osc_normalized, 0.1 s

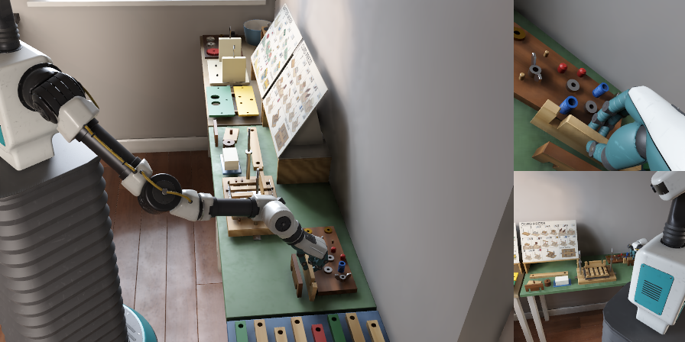R 420 -682 57, 0 0 -100, 76 -65 0, 8, tips 15 35 124, 24 58 126, 6 58 125, -10 41 57, -22 41 51. Base. Camera -561 -1348 1195, 61 55 -57, 68 -73 3

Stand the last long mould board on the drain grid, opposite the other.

[0.027, 0.038, 0.055, 0.000, 0.000, 0.000, 1.00, 0.000, 0.000, 0.000, 0.000, 0.000, 0.000, 0.000, 0.000, 0.000, 0.000, 0.000, 0.000, 0.000, 0.000, 0.000, 0.000, 0.000, 0.000]
